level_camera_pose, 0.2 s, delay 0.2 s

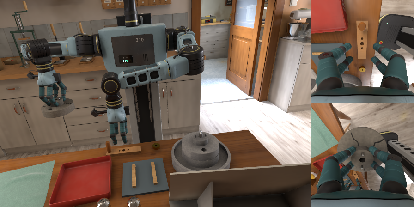R -451 325 767, 0 100 0, 18 0 98, 26, tips 19 -20 130, 19 22 131, -19 25 131, -19 -24 131. L -170 444 650, 0 100 0, -9 0 100, 47, tips 19 31 131, 19 -32 131, -19 -32 131, -19 32 131. Base. Camera 1288, -3 43 90, 100 7 0
R387581442500600500518500598026t500500500i500500500m500500500r500500500 L457611413500600500491500600047t500500500i500500500m500500500r500500500 B500500500

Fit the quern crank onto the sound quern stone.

R387580442500600500518500598011t499523491i503460478m503459476r503542473 L458622413500600500491500600044t500499500i500502500m500502500r500499500
